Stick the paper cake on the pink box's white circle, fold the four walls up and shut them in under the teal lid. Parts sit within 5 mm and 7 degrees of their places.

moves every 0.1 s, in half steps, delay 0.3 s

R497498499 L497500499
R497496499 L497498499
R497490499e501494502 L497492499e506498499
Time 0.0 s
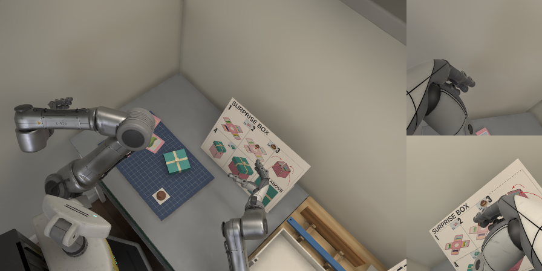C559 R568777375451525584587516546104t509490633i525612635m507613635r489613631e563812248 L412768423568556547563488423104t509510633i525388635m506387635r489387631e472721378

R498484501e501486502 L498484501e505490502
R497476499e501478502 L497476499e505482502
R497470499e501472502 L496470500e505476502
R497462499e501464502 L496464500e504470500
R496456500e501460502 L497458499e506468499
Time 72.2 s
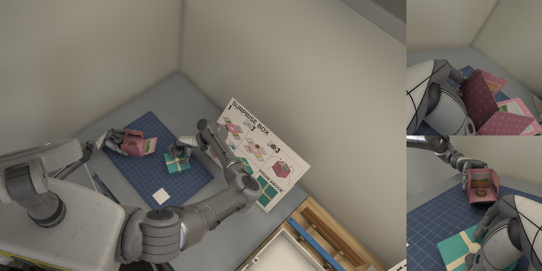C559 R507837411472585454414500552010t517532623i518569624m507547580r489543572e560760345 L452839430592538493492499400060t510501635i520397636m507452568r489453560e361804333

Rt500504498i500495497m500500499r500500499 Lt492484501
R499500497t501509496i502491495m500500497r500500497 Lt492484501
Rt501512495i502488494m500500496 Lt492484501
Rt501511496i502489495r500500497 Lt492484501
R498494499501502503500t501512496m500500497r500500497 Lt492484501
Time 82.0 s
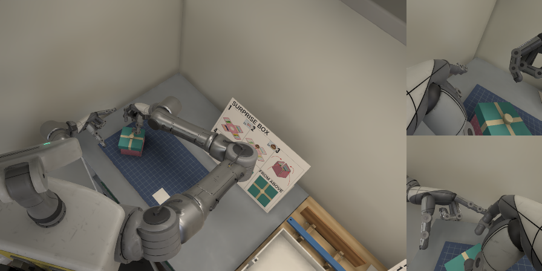C559 R456801430456584468444502583026t515521622i517580624m507547580r489543571e555741364 L435815433582557490488500401102t507523628i528357617m507452568r489453560e349801335

done
